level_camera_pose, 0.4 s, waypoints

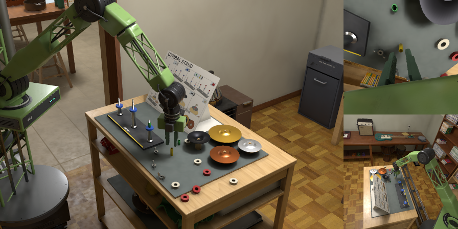R 4 982 1432, 0 100 0, 96 0 -27, 24. Base. Camera 1805, 0 50 87, 100 0 0
R501745608500600500596500473024 B500500500

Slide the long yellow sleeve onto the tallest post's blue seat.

R501759608500600500596500473024
